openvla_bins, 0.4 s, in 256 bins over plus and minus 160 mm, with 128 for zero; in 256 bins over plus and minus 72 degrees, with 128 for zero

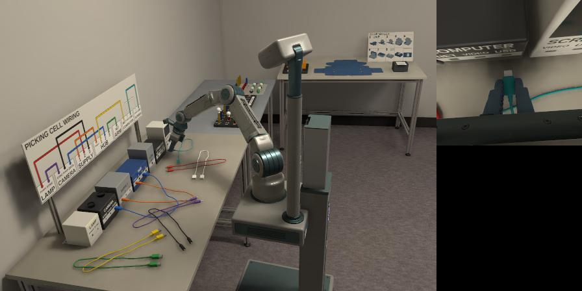R -267 18 2143, -36 78 51, 24 -45 86, 16. Base. Camera 980, -8 -90 -44

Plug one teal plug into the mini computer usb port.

115 126 130 127 129 128 0 128 128 128
